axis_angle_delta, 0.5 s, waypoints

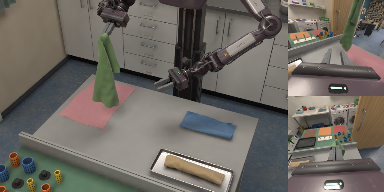R 599 -156 1308, 88 -6 -47, -7 -100 -1, 2. L 536 61 1067, 69 -69 -21, -71 -71 0, 30. Base. Camera 1770 571 2069, -71 -33 -62, -42 91 -1

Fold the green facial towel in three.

right position: -0.4 0.6 0.3; rotation: -0.58 -0.78 -0.24 0.2; gripper: 0.0
left position: -0.3 0.5 0.1; rotation: -0.76 -0.60 0.24 0.2
base: 0.0 0.0 0.0
